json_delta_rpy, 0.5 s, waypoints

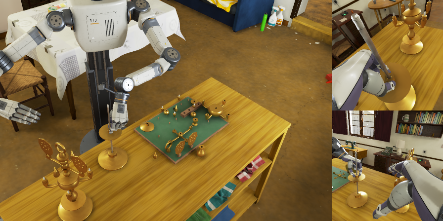R 550 -425 1179, 2 69 -72, 79 44 44, 96, tips 15 -12 123, 21 106 124, 4 106 125, -13 107 122, -28 104 102. L 611 -107 1037, -4 -37 -93, -99 14 -1, 9, tips 16 -29 124, 15 -62 126, 7 -45 63, -10 -43 56, -22 -42 51. Base. Camera 1721 -324 2156, -68 31 -66, 38 93 4

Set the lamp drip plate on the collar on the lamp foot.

{"right": {"position": {"x": -0.2, "y": -0.1, "z": -0.2}}, "left": {"position": {"x": -0.2, "y": -0.6, "z": -105.4}, "rotation": {"roll": 0.0, "pitch": -0.1, "yaw": 0.0}, "grip": 0.00, "thumb": {"thumb_x": 1.0, "thumb_y": -16.0, "thumb_z": -4.0}, "index": {"index_x": 2.3, "index_y": 15.9, "index_z": -5.3}, "middle": {"middle_x": 0.0, "middle_y": 0.0, "middle_z": -0.1}, "ring": {"ring_x": -0.2, "ring_y": 0.2, "ring_z": -0.1}, "little": {"little_x": 0.5, "little_y": 0.4, "little_z": 0.3}}, "base": {"forward": -0.1, "left": 0.0, "turn_left": 0.0}}
